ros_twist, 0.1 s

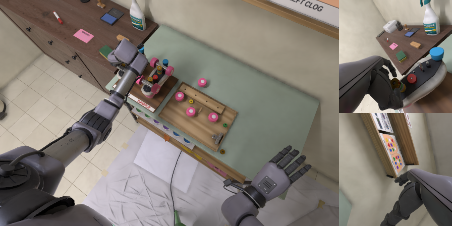R 444 -256 299, 75 -49 -44, 58 16 80, 96, tips 15 -12 123, 26 105 124, 5 106 125, -16 106 122, -40 102 103. L 534 521 156, 2 -1 -100, -15 -99 1, 17, tips 15 -24 108, 23 -68 109, 5 -44 73, -11 -40 65, -27 -38 59. Base. Head 33 69. Camera 207 30 869, 30 20 -93, 54 -84 0

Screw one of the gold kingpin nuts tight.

right_twist: {linear: {x: 0.000, y: 0.000, z: 0.000}, angular: {x: 0.00, y: 0.00, z: 0.00}}
right_gripper: {position: 0.096}
right_thumb: {thumb_x: 0.000, thumb_y: 0.000, thumb_z: 0.000}
right_index: {index_x: 0.000, index_y: 0.000, index_z: 0.000}
right_middle: {middle_x: 0.000, middle_y: 0.000, middle_z: 0.000}
right_ring: {ring_x: 0.000, ring_y: 0.000, ring_z: 0.000}
right_little: {little_x: 0.000, little_y: 0.000, little_z: 0.000}
left_twist: {linear: {x: -0.006, y: -0.010, z: -0.005}, angular: {x: -0.01, y: -0.01, z: 1.93}}
left_gripper: {position: 0.016}
left_thumb: {thumb_x: 0.000, thumb_y: 0.000, thumb_z: 0.000}
left_index: {index_x: 0.000, index_y: 0.000, index_z: 0.000}
left_middle: {middle_x: 0.000, middle_y: 0.000, middle_z: 0.000}
left_ring: {ring_x: 0.000, ring_y: 0.000, ring_z: 0.000}
left_little: {little_x: 0.000, little_y: 0.000, little_z: 0.000}
cmd_vel: {linear: {x: 0.000, y: 0.000}, angular: {z: 0.00}}
head: {pan: 0.00, tilt: 0.00}
